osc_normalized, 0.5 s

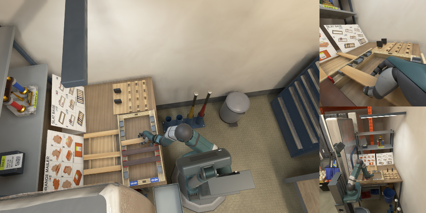R 314 479 50, -18 72 -67, 97 23 -1, 20, tips 16 23 124, 16 72 125, 6 45 63. Base. Camera -136 342 1640, 40 -3 -91, -15 -99 -3

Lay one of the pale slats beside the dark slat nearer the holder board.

[0.000, 0.000, 0.000, 0.000, 0.000, 0.000, 0.41, -0.002, -0.092, 0.013, -0.006, 0.093, 0.014, 0.000, 0.000, 0.000, 0.000, 0.000, 0.000]
